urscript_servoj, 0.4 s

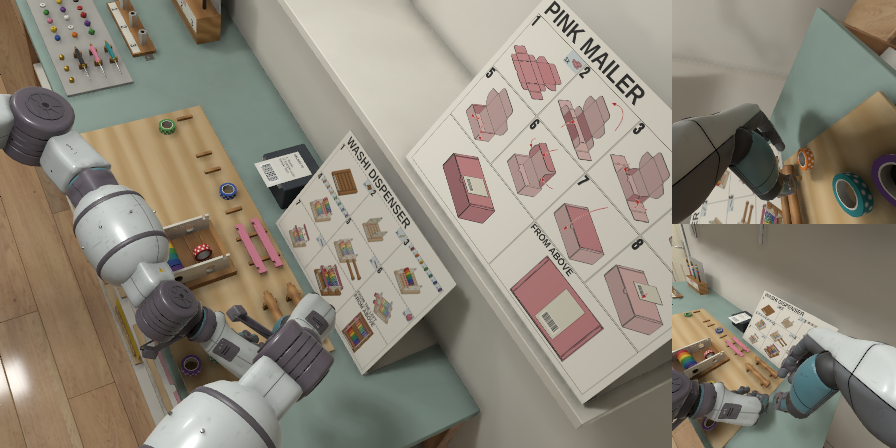R joints 110 68 -86 95 104 -53 5, 755 -346 295, -12 29 -95, 92 40 0, 26, tips 21 35 153, 30 81 155, 6 81 155. L joints 90 6 -93 85 14 -57 16, 774 -259 68, 66 24 -71, -35 94 0, 28, tips 22 -24 153, 22 -92 154, 9 -54 93. Torso joints 476. Base. Camera 403 -839 1388, 39 48 -79, 88 -45 16
servoj([1.9253, 1.1864, -1.5043, 1.6562, 1.8234, -0.9230, 0.0798]) # right
rq_move(199) # right
set_thumb([0.021, 0.035, 0.153]) # right
set_index([0.030, 0.081, 0.155]) # right
set_middle([0.006, 0.081, 0.155]) # right
servoj([1.5770, 0.1075, -1.6283, 1.4856, 0.2492, -0.9905, 0.2781]) # left
rq_move(194) # left
set_thumb([0.022, -0.024, 0.153]) # left
set_index([0.022, -0.092, 0.154]) # left
set_middle([0.009, -0.054, 0.093]) # left
set_torso([0.476])
set_base([0.000, 0.000, 0.0000])

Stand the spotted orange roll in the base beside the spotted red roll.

set_middle([0.006, 0.082, 0.155]) # right
servoj([1.5635, 0.1177, -1.6638, 1.4914, 0.1514, -0.9325, 0.2595]) # left
set_thumb([0.021, -0.024, 0.153]) # left
set_middle([0.009, -0.054, 0.092]) # left
